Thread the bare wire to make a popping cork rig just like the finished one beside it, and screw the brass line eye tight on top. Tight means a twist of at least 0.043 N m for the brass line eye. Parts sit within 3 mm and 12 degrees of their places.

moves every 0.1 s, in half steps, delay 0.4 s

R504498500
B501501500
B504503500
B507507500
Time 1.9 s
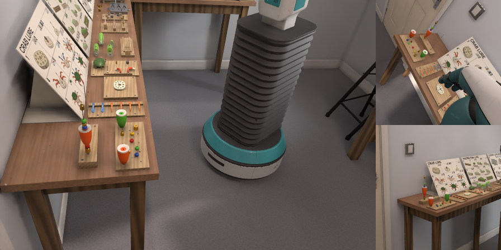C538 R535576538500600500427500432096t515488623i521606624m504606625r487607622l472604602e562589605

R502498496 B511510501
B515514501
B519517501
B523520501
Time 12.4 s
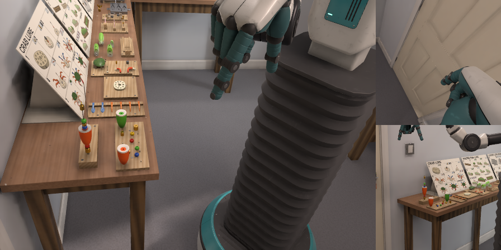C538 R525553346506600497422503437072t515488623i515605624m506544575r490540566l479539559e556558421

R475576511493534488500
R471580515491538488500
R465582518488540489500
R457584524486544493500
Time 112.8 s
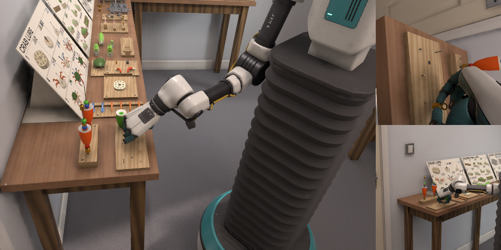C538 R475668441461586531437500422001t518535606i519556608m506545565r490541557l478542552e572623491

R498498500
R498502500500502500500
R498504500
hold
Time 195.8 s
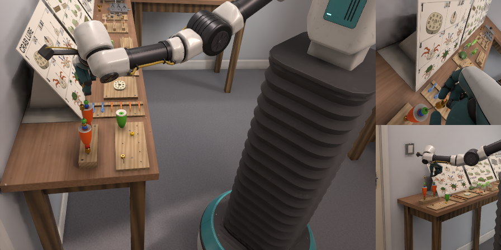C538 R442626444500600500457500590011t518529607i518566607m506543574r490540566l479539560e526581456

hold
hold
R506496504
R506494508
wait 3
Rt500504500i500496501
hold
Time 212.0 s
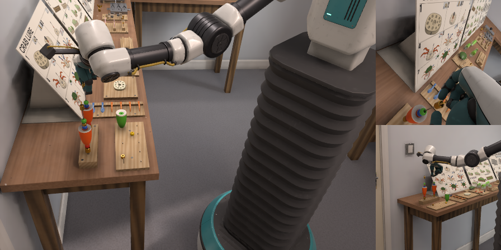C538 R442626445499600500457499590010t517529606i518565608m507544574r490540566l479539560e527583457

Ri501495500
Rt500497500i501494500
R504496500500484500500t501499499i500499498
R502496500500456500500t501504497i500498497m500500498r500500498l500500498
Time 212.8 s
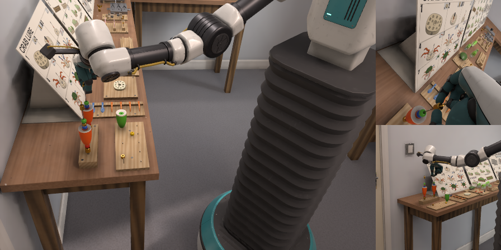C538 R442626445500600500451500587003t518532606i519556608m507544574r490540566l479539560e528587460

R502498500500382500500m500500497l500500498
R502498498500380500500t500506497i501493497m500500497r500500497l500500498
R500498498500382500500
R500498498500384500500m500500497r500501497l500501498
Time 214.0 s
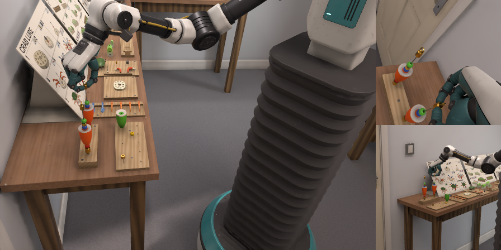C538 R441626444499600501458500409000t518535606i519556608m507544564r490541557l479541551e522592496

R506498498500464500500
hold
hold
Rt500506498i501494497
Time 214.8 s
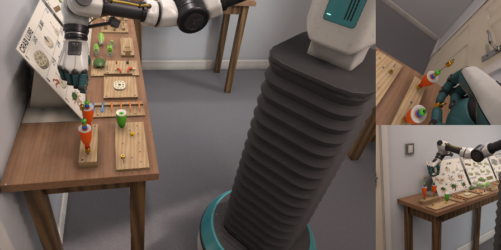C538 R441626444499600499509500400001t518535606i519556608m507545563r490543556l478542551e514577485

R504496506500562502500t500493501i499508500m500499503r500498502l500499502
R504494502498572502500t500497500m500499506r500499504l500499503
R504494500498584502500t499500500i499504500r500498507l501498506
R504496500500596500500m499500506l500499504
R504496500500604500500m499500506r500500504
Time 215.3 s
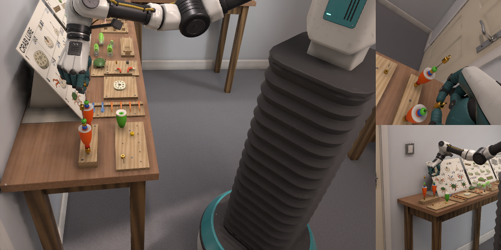C538 R441627445500600501481501402008t518530606i519561608m507545563r490543556l478542551e518587493

R504496500500608502500r500500502l500500502
R504496502500614502500m500500502r500500502
R506496502500616500500m500500501
R506496500502618500500r500500502l501500501
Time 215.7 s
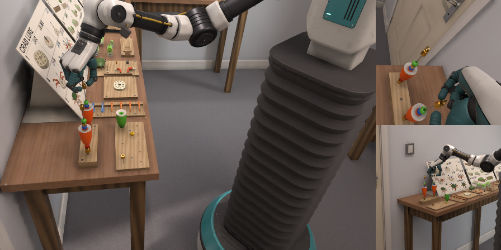C538 R441626445500600501434501425010t517529606i518565608m506544570r490541563l478540556e527598497

R506496498502616500500r500499501l501500501
R506496498502618500500r500499501
R506494498502616500500l500499501
R506494498504602500500
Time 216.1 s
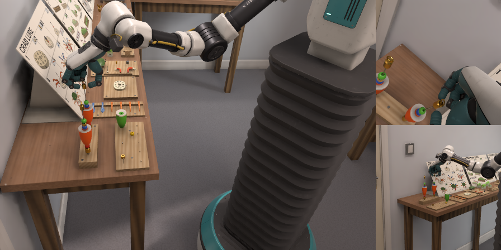C538 R441626446500600499400500501010t517530606i518565608m506544574r490541565l478540558e533603483

R506494498504586500500
R506496500502574500500
R504494500500550500500
R504494500
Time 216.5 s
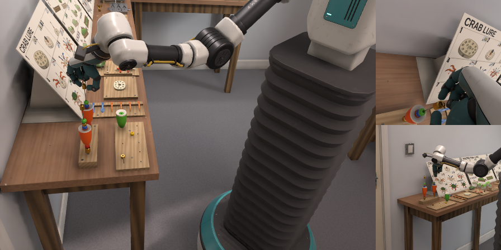C538 R442626446500600500428500569010t517530606i518565608m506543574r490540566l479539559e531594465

hold
hold
hold
Rt500505500i500495500
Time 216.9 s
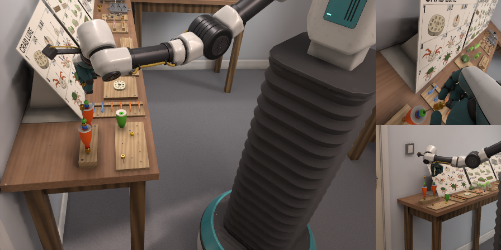C538 R442626446500600500457500590010t517530606i518565608m506543574r490540566l478539559e526583458

hold
Ri500495500
Ri501495500
Ri501495500
Rt500498500i501494500
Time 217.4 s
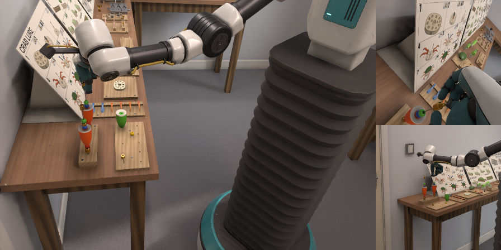C538 R442626446500600500457500590007t517532606i518563608m506543574r490540566l478539559e527583458

R504496500500488500500t500499499i500499499
R502496500500460500500t500503498i500498498m500500499r500500498l501501499
R502498502502436500500t501507496i501496496m500500497r500500497l501500497
R502496504500416500500i501495497
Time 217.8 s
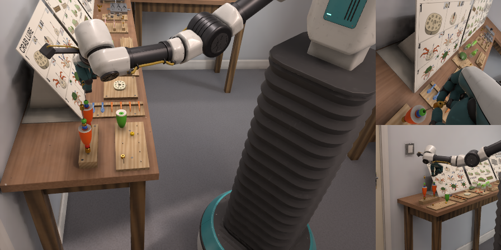C538 R442626446500600500456500590002t517534607i519557609m506544574r490540566l478539559e527583458

R502496502500400500500t501504498i501496498m500500497r500500497l501500497
R500496500500388500500t500503500i500496499m500500497r500500497
R500496500500384500500t500504499m500500497l501501498
R498496500498382500500i501495498m500500497r500500497l500500498
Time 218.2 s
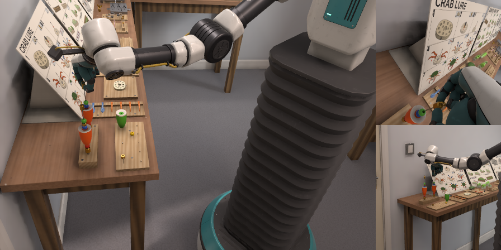C538 R442626446500600501432499573000t518535605i519556607m506544572r490540564l479539557e531594465

R500498498498382500500t500506497i501494497m500500497l500500498
R500498496498386500500m500500497r500501497l500500498
R502498496498388498500m500500497l500501498
R502496498498392498500m500500497r500501498
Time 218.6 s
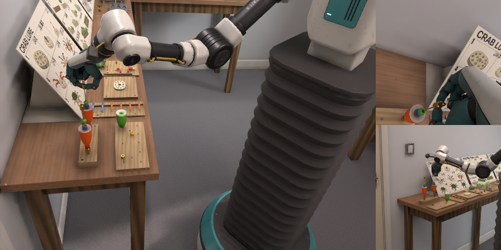C538 R441626446500600501400500508000t518535606i519556608m506544568r490540561l479540555e533602483

R502496498498398498500m500501498r500501498l500501499
R502496496498402498500
R502496496498414498500
R502496498498430498500r499502499l500501499
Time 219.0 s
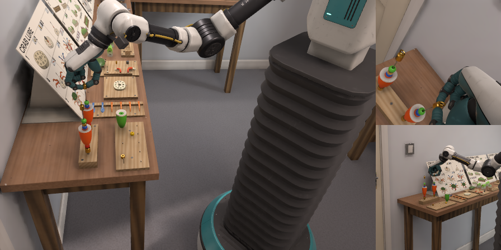C538 R441626445500600501430501429000t518535606i519556608m506544564r490541558l479540552e526597497

R504496500500440500500
R504496498500444500500
R506496498500458500500t500504499i501496498
R506496498500478500500t500502499i500498499r500500501l500500501
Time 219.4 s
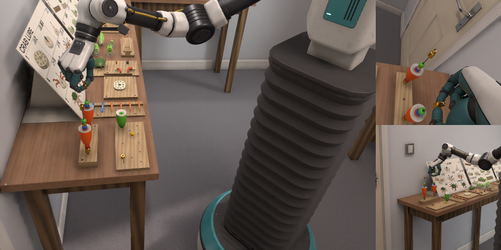C538 R440626444500600501476500403000t518535606i519556608m506545563r490541556l478541551e518586492

Rm500500501
Rt500502499m500500502r500499502l501499502
hold
hold
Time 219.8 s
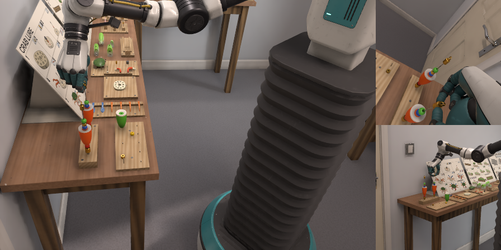C538 R440626444500600500509500400001t518535606i519556608m506545563r490543556l478542551e513576484

R506496500500504500500t500501500i500499500m500500499r500501499l500501499
R504496500500510500500t500499500i500501500
R504498502500530500500t500496500i500503500
R504498504500548502500t500494501i499507500
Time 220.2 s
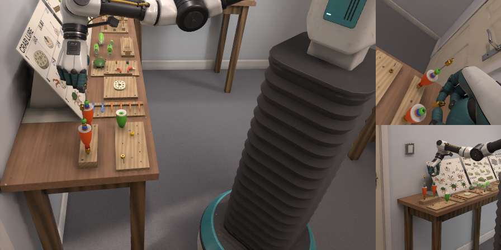C538 R440626444500600500509500400001t518535606i518557608m506545565r490542558l479541553e513576484

R506498504500560502500t500493502i499508500m500499505r500498504l500498503
R506494502498566502500t500498501i499505500m500499507r500499504l500499503
R506494502498578500500m500499507r500498506l501498505
R506496502498592500500t500502499m500500506r500500504l500500503
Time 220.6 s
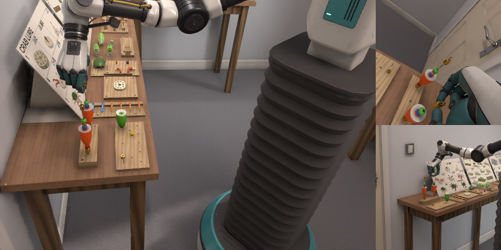C538 R440627444500600501492501400006t518531606i518560608m506545564r490543557l478542551e516583490

R506496500500602500500l500500503
R506496500500608500500r500500502l500500502
R506496500500610500500r500500502
R504496500500614500500
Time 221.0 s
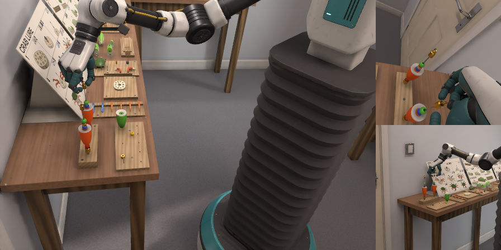C538 R441626445500600500450500413011t518529607i517565608m506543571r490541562l478540556e524595498

R504498498502616500500r500499501l501500501
R506498498502618500500r500499501
R508498496502618500500m500500501
R506496498502618500500l500499501
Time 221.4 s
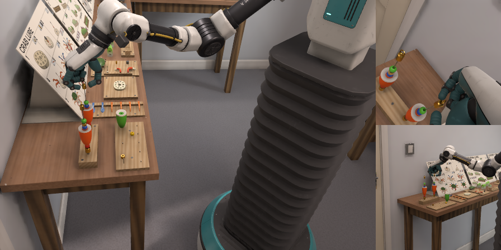C538 R441626446500600499403500477010t518530606i517565608m506543574r490541565l478540558e532603489

R506496498504606500500
R504496498504588498500
R504496498502576498500
R504494500500556500500
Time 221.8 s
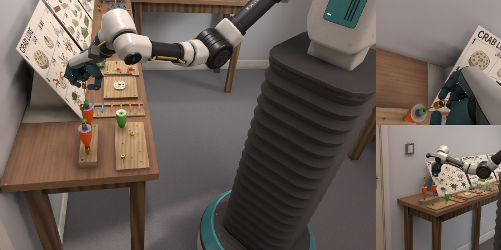C538 R442626446500600499415500553010t518530606i517565608m506543574r490540566l479540559e533598470

R506494500500530500500
hold
hold
hold
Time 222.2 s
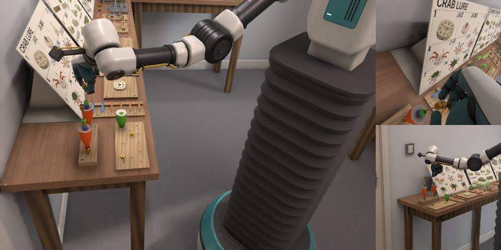C538 R442626445500600500454500589010t518530606i517565608m506543574r490540566l478539560e527583458

Rt500505500i501495500
hold
Ri501495500
Ri500495500
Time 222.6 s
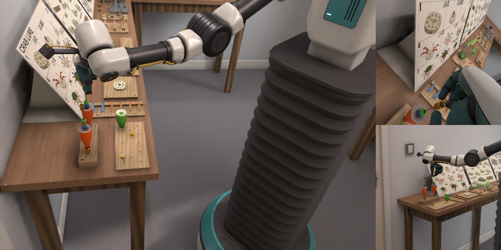C538 R442626445500600500458500591010t518530606i517565608m506543574r490540566l478539560e526582457

Ri500495500
Rt500501500i500495500
Rt500499499i500498498
Rt501502498i501497497m500500498r500500498l500501498
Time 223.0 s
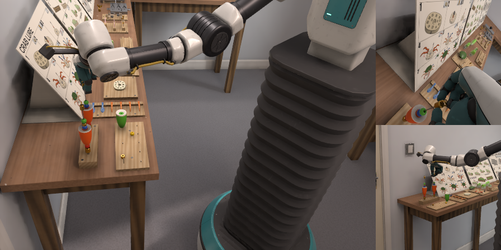C538 R442626445500600500458500591002t518534606i518559608m506543574r490540566l478539560e526582457

Rt501506496i501495496m500500497r500500497l501500497
Rm500500497l501501497
R504496502500494500500t500507498i501494498m500500497r500500497l501501497
R504496502500468500500m500500497r500500497
R502496502500440500500t500505498i501495498m500500497l500500498
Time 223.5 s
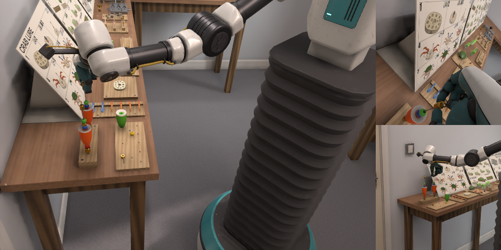C538 R442626445500600500457500591001t518534605i519556607m506543573r490540564l478539558e526582457

R502496502500420500500t500503499i500497499m500500497r500500497l500500498
R500496502500406500500i501496498m500500497l500500498
R500496500500394502500t500502499i500497499m500500497r500501498l500501498
R500496500500384502500t500503498m500501498
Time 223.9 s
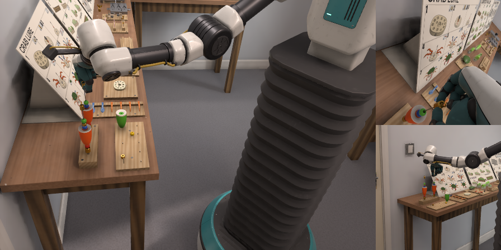C538 R442626445500600500441500580000t518535606i519556608m506543569r490540561l479540555e529589461

R500498498500382500500i501496498m500501498r500501499l500501499
R500498500500382500500t500505498i501495498m500501498r500501498l500501499
R500498498498382500500i501494497
R500498498498386500500t501506498l500500499
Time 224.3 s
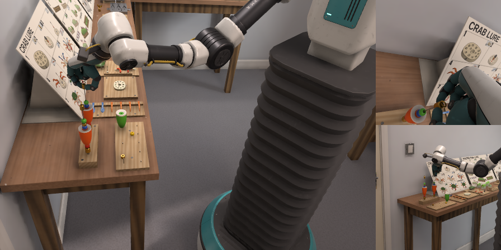C538 R441626446500600501403500524000t518535606i518557608m506544565r490541559l478541553e533601477

R500496498498390498500t501506497i501494497m500500499r499501499
R502496498498396498500t501507497i502493497
R502496496498400498500i501493497r500501499
R504494496498408498500r500501499
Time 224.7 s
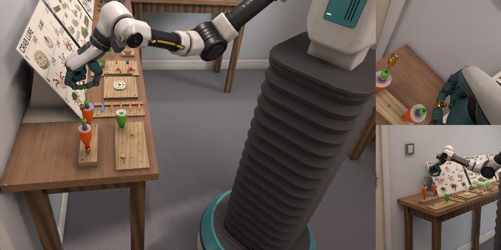C538 R441627445499600501415500448000t518535606i519556608m506545564r490541557l478542552e529600494

R502496498498426498500
R502496500498438500500
R504496500498442500500
R506496498500452500500
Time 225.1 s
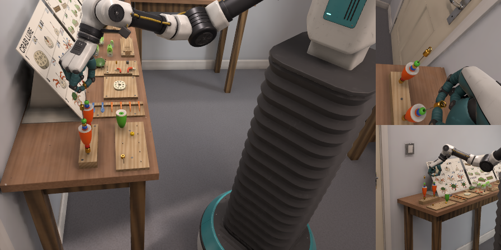C538 R441627444499600501466501406000t518535606i519556608m506545563r490542556l478542551e520590495

R506496498500472500500
hold
hold
hold
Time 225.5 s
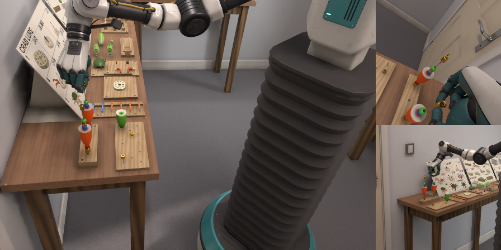C538 R440626444500600500505500400000t518535606i519556608m506545563r490543556l478542551e514578486

R506496502500502500500i501494497
R504496500502508500500t500503499i501497499
R504496502502528500500t500499500i500501500
R504496502500550500500t500497501i500503500
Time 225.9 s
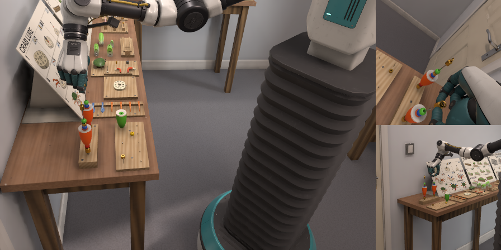C538 R441626444500600500509500400000t518535606i519556608m506545563r490543556l478542551e513576484

R506498502500560500500t500495500i499504499
R506496500500568500500t500493500i499508499m500499504r500499502l500499501
R506496500500580502500t500496500i499507500m500499506r500498506l500500503
R506496500500592502500t500499500i500504500m500500506r500499505l500499503
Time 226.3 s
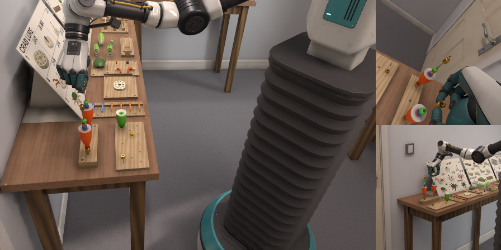C538 R440626445500600500487500401004t518533606i519558608m506545563r490543556l478542551e516583490

R508498500498600502500t500501500m500500506r500499503l501498506
R506496500498606502500m500500505r500500502
R506498500500612500500m500500504r500500502l500500503
R506498500502616500500r500500502l500500502
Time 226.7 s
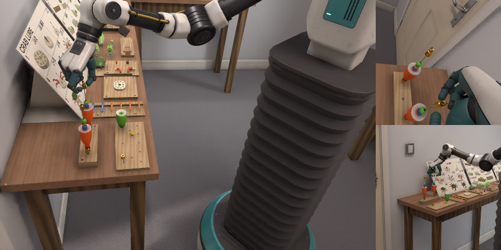C538 R441626445500600501436501423011t518528606i518565608m506544569r490541561l478541554e524595497

R506498498502616500500r500500502
R506496498502616500500m500500501r500500502
R506496498502616500500r500500502l501500501
R506496498502616500500
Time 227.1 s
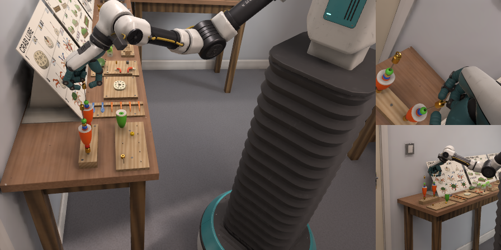C538 R442627446500600500402500478011t518529606i518565608m506544573r490541563l478540558e532603488

R506494496504604500500r500499501
R506494498504590500500
R506496498502578500500
R506496500500556500500
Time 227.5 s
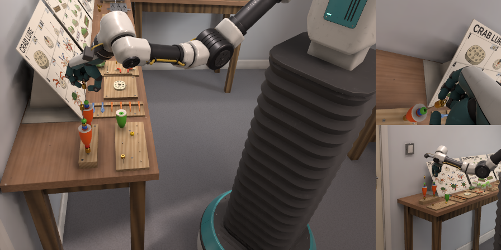C538 R442627445500600499421500561011t518529606i518565608m506544574r490541565l479539560e533598470

R506494500500528500500
hold
hold
hold
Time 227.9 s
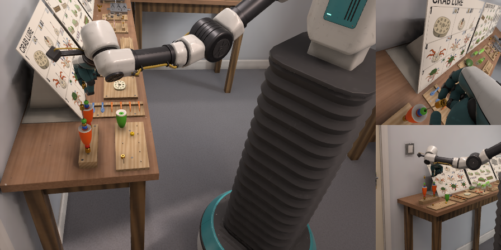C538 R442627445500600500454500589011t518529606i518565608m506544574r490540566l479539560e527584458

Rt500505500i500495500
hold
Ri500495500
Ri501495500
Rt500501500i501495500
